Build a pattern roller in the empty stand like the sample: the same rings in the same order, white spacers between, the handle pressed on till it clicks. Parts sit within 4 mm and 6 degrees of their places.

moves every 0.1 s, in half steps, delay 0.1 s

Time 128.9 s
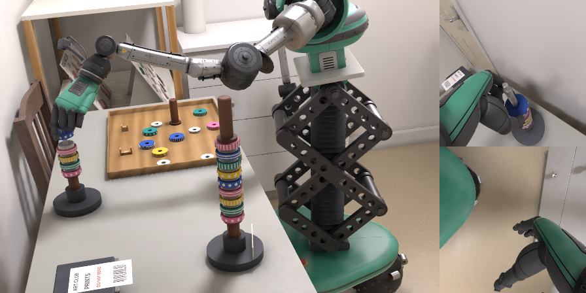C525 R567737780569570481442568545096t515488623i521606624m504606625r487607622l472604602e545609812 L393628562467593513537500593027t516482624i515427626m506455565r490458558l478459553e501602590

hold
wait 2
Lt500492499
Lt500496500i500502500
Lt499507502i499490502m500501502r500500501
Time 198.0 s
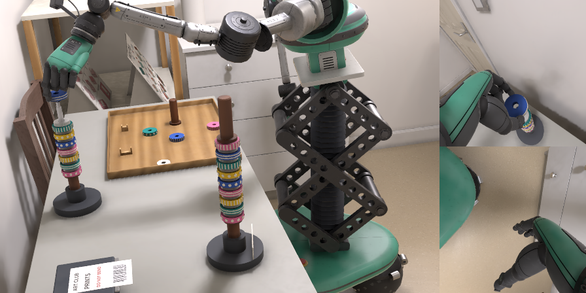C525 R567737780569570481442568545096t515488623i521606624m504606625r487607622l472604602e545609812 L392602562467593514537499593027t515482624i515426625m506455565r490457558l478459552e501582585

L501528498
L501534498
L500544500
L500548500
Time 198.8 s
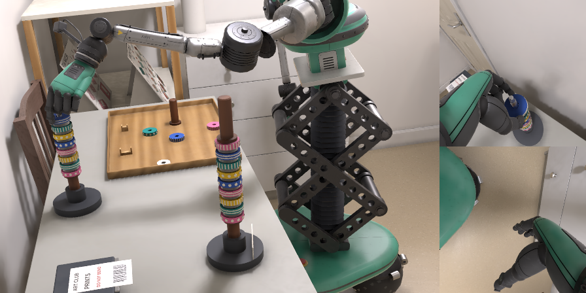C525 R567737780569570481442568545096t515488623i521606624m504606625r487607622l472604602e545609812 L392616562467593514537500593027t515482624i515426625m506455565r490457558l478459552e502587584

hold
hold
hold
Lt499493500i501506500m500500499r500500499
Lt499501501i500496501m500500501r500501500
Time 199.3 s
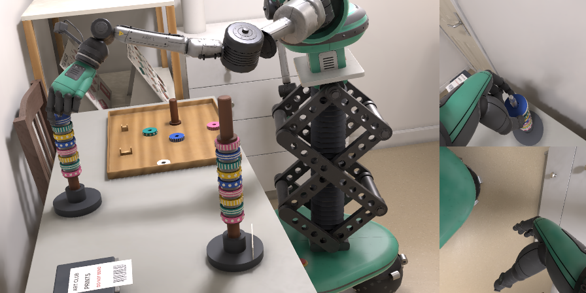C525 R567737780569570481442568545096t515488623i521606624m504606625r487607622l472604602e545609812 L392616562466593514537500593027t515482624i515426625m506455565r490457558l478459552e502588584

Lt499511502i500484502m500501504r500500502l501501501
L498504499t500523500i500472499m500500506r500502504l501501503
Lt501523499m500500506r500501507l500501504
Lt501517498i501484496m500500506r500500504l501502504
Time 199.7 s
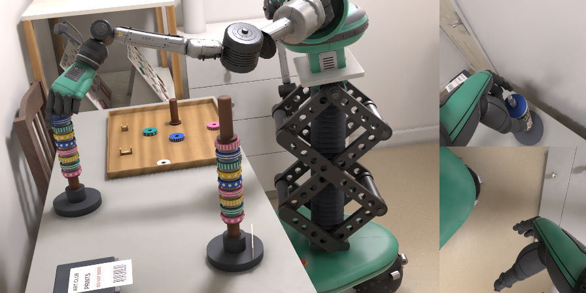C525 R567737780569570481442568545096t515488623i521606624m504606625r487607622l472604602e545609812 L392617562467593514537499593052t515497626i515405627m507456569r490459560l479460554e502588584

Lt500511498r500499503l501502503
Lr500500502l501501503
hold
hold
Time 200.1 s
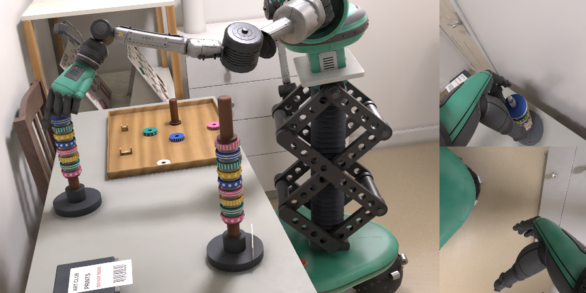C525 R567737780569570481442568545096t515488623i521606624m504606625r487607622l472604602e545609812 L392617562467593514537500593069t515511623i515399625m506456574r490459565l479461558e502588584

L526496492t500495501i499501500r500501501l500500501
L552494483t500489501i499506500e550498455
L578496479501498498500t500485501i500510500
L589506493503498499500t500488497
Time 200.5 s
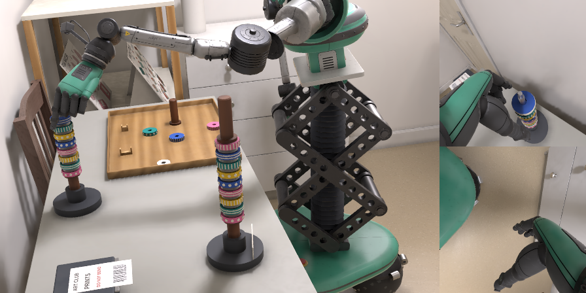C525 R567737780569570481442568545096t515488623i521606624m504606625r487607622l472604602e545609812 L398616560467593513537500593059t515504624i515405627m506456574r490460566l479461559e507588580

L582526525505496497500t500495499
L568544556509492497500t500497498i500499499
L556556579510492495500i500501499
L552562586512492495500t500494501i500505501m500500498r500500498l500499499
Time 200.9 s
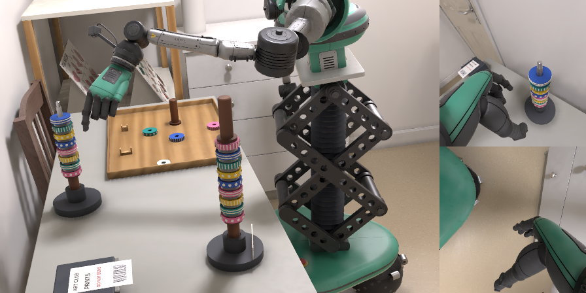C525 R567737780569570481442568545096t515488623i521606624m504606625r487607622l472604602e545609811 L414622566467593516533496594048t515495623i515409625m506456574r490460566l479461559e522588570

L549562589512490495500t500501500i500502498m500501500r500499500l500499500
L549562588512490495500t500499501i500502500r500499500
L549564589512490495500t500496501i500505500m500500498r500500498l500500499
L549566589511492497500t500501499i500499498m500499500r500501500l500501500e504508499
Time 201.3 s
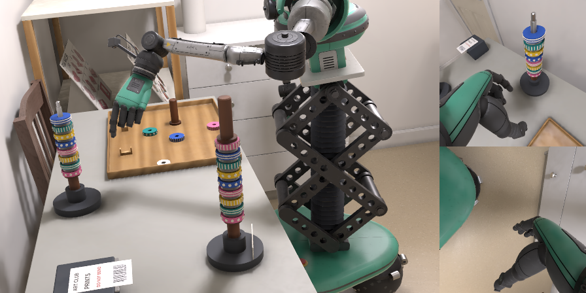C525 R567737780569570481442568545096t515488623i521606624m504606625r487607622l472604602e545609812 L424634584468592520526488596044t515494623i515413625m507457574r490459566l478460559e527590568

L549564589511492497500t500500501i500500499
L549562589511492497500t500497501i500502500m500500499r500500499l501500499
L549562589511490497500t500502499i500498499m500500501r500500501l501500501
L547564587511490497500
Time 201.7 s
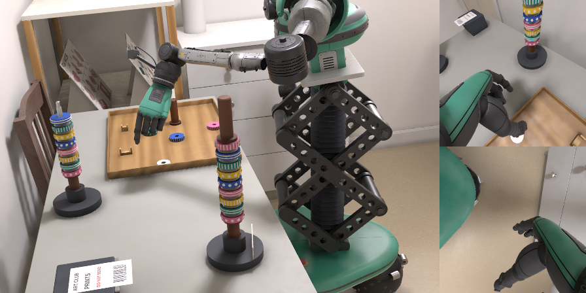C525 R567737780569570481442568545096t515488623i521606624m504606625r487607622l472604602e545609812 L435647602468591525520481596041t515491624i515415624m507456573r490460565l479461558e528593569

L545568582511492497500t503504497l500500501
L541572574509492499500t501502499
L531566554507494498500
L519554533
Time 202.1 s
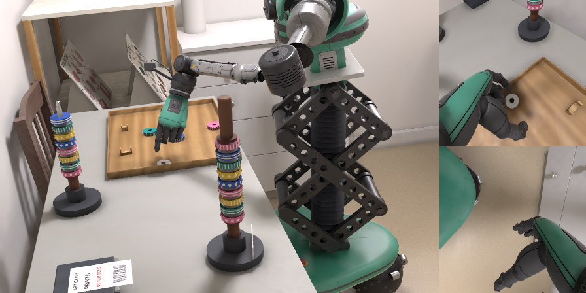C525 R567737780569570481442568545096t515488623i521606624m504606625r487607622l472604602e545609812 L443661618467590529514474596046t517495622i515412623m506456574r490460566l479461559e526600571

L506530513t501500500
Lt499500500
L501500498t498500500
hold
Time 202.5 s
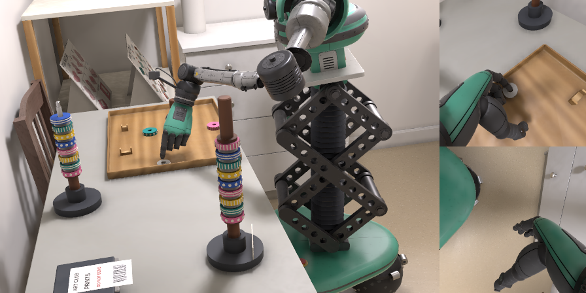C525 R567737780569570481442568545096t515488623i521606624m504606625r487607622l472604602e545609812 L445667621467590530513473595046t517495622i515412623m506456574r490460566l479461559e525604573

L500500500
L498506499
L500520500502500501500
L501526498
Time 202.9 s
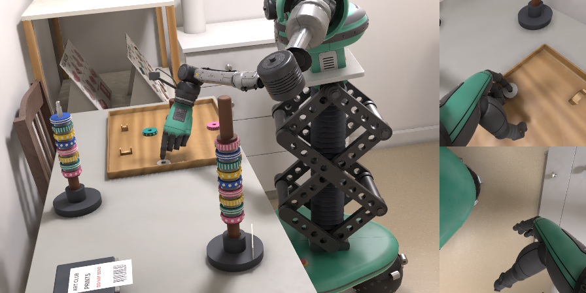C525 R567737780569570481442568545096t515488623i521606624m504606625r487607622l472604602e545609812 L445668621467590530513473595046t515495622i515412623m506456574r490460566l479461559e525604573

L501518498
L496508507e492500504
L488502517
L479502525
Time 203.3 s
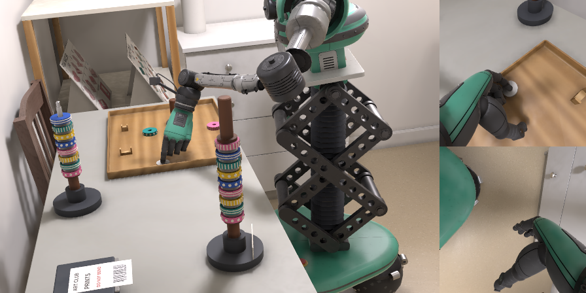C525 R567737780568570481442568545096t515488623i521606624m504606625r487607622l472604602e545609812 L445671622467589531513472595046t515495622i515412623m506456574r490460566l479461559e525605574

L476502528500500500500
L481492521i499499500
L491476510497500501500
L496470494493496502500
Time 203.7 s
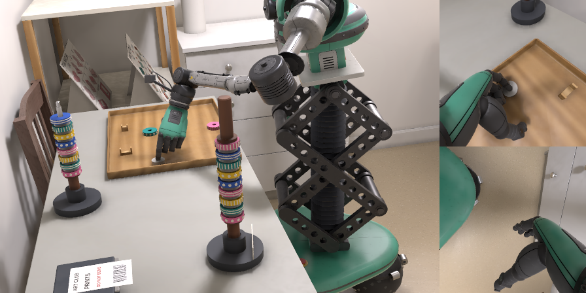C525 R567737780569570481442568545096t515488623i521606624m504606625r487607622l472604602e545609812 L441670626467589530513473595046t515495622i515412623m506456574r490460566l479461559e520607577

L497482484485494501500
L494502475477490501500
L492512468471488499500
L492514468471488499500
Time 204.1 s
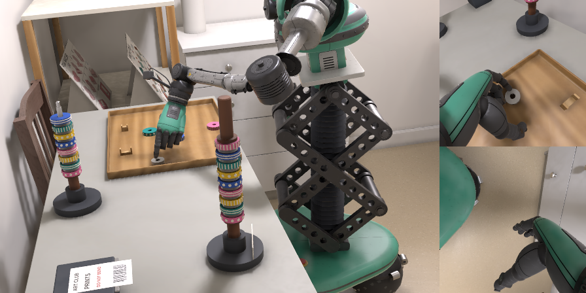C525 R567737780569570481442568545096t515488623i521606624m504606625r487607622l472604602e545609812 L439668622465592517508485598046t515495622i514411623m506456574r490460566l479461559e518608579

L492510474477490501500
L495508484485494501500
hold
L501500498
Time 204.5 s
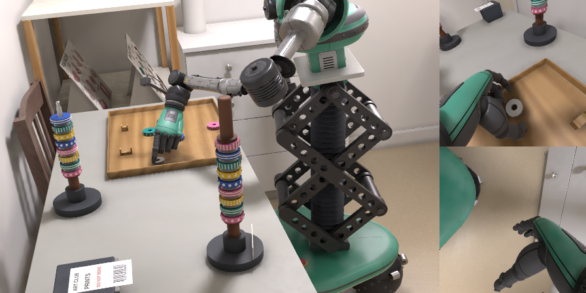C525 R567737780569570481442568545096t515488623i521606624m504606625r487607622l472604602e545609812 L438670617464593502503499600046t515495622i514411623m506456574r490460566l479461559e515610582

L502500501498500499500
hold
L500500500
Lt500499498i500503496
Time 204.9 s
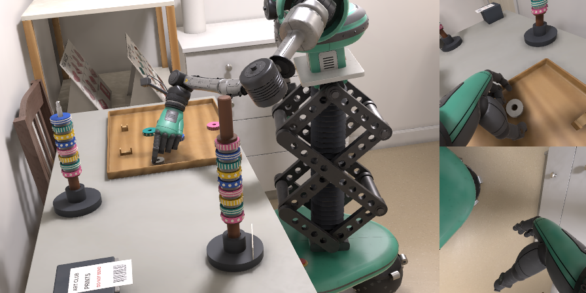C525 R567737780569570481442568545096t515488623i521606624m504606625r487607622l472604602e545609812 L438670617464593501503500600046t515495622i514411623m506456574r490460566l479461559e515611583

L501508498t500496493i500505493
L501518498t500496493i500505492
L501524498t500495492i500504493
L500520500499500502500t501495492i501504493
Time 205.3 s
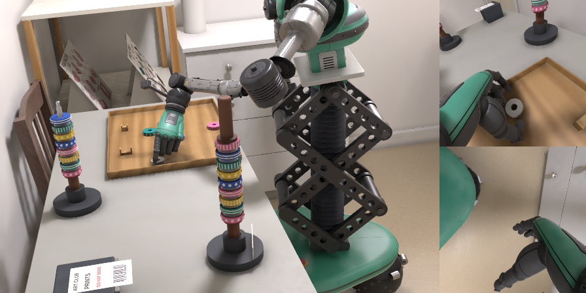C525 R567737780569570481442568545096t515488623i521606624m504606625r487607622l472604602e545609812 L438672617464593501503500600039t515491616i515417615m506456574r490460566l479461559e515611583

L500518500t501494492i501504493
L500516500t501495495i501504496
L500516500t501496497i501504498e497500501
L500514500t501495499i501504500
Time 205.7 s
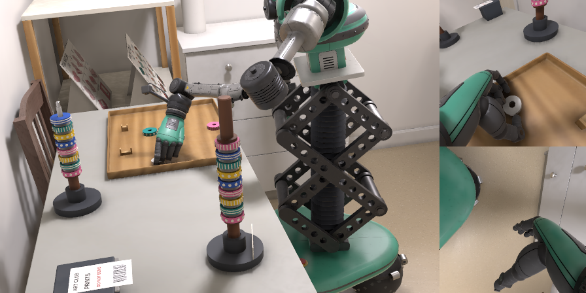C525 R567737780569570481442568545096t515488623i521606624m504606625r487607622l472604602e545609812 L438676617464593501503500600030t516484607i516422608m506456574r490460566l479461559e515613584

L500512500t501495499i501505500
L500510500t500495500i500505500
Li500505500
Li500505500
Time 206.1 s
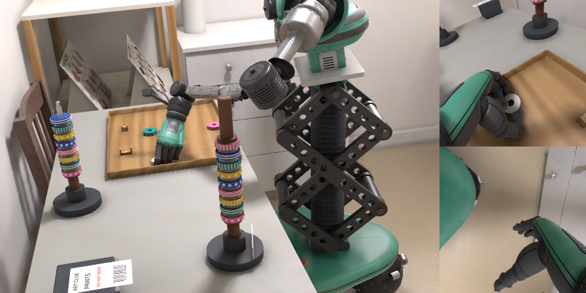C525 R567737780568570481442568545096t515488623i521606624m504606625r487607622l472604602e545609812 L438678617463593501503500600023t517480606i517428607m506456574r490460566l479461559e515613584

Lt499501500i500501500
Lt499500499i500502499m500500499r500499499l500500499
Lt499497500i500503499m500500497r500500497l501500497
Lt499496500
Li500503499m500500497r500500497
